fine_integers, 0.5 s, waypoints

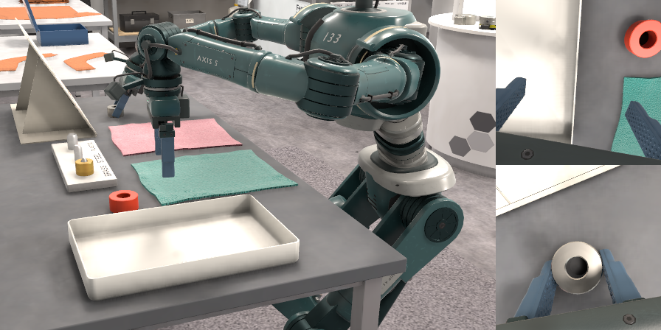R 560 -519 816, 46 0 -89, 1 -100 1, 47. L 501 260 931, 0 0 -100, 0 -100 0, 110. Base. Camera 609 1356 1316, -22 -91 -34, -97 23 1
56025,-51914,81559,30434,204,7499,4684,50084,25963,93051,31414,5,1,11000,0,0,0

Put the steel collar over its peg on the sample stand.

56054,-51784,81560,30421,192,7523,3667,50093,25964,93057,31414,1,5,11000,0,0,1
